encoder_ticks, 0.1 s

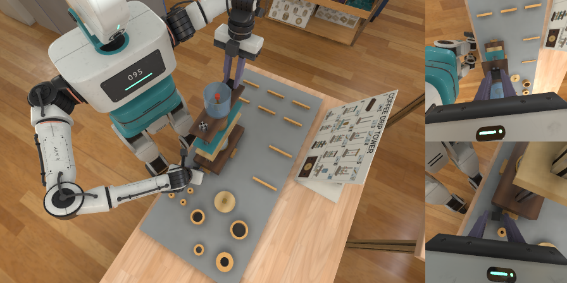R joints 85 24 -113 95 106 -53 -64, 376 -8 38, -23 33 -91, 82 57 0, 45. L joints 128 68 -90 122 -56 99 -9, 325 239 383, 7 -19 -98, 94 35 0, 25. Torso joints 392. Base. Camera 668 -91 970, -34 22 -91, 64 77 -5
3011,2317,764,3123,3255,1450,1323,45,3500,2821,1028,3440,1415,3179,1951,25,392,0,0,2048

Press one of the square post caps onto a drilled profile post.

3004,2313,763,3116,3251,1454,1321,45,3489,2833,1025,3453,1403,3166,1945,0,391,0,0,2048
